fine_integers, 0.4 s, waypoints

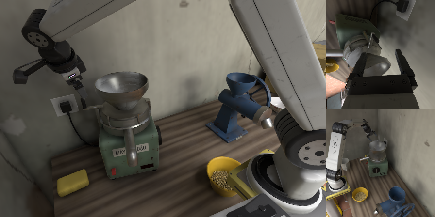R 566 323 370, 47 -17 -87, 88 21 44, 68. Camera 40 339 587, 72 -42 -54, -51 -86 0
56592,32301,37015,17000,20175,2452,6763

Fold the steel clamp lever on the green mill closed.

52900,29051,44261,17022,20174,2429,6763
